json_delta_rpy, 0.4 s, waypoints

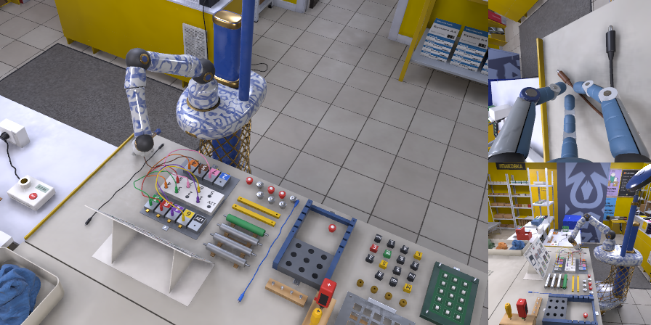R 391 -123 869, -44 -51 -74, 48 57 -67, 14, tips 0 -15 147, 14 8 146, -13 7 146. Base. Camera 1516 964 2382, -62 -31 -72, -49 87 4

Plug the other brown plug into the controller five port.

{"arm": {"position": {"x": -4.5, "y": -5.3, "z": -6.7}, "rotation": {"roll": 0.0, "pitch": 0.0, "yaw": -0.6}, "thumb": {"thumb_x": 0.0, "thumb_y": 0.7, "thumb_z": -0.1}, "index": {"index_x": 0.1, "index_y": 0.0, "index_z": 0.0}, "middle": {"middle_x": -1.0, "middle_y": 0.5, "middle_z": -0.1}}, "base": {"forward": -0.1, "left": -0.2, "turn_left": 0.0}}
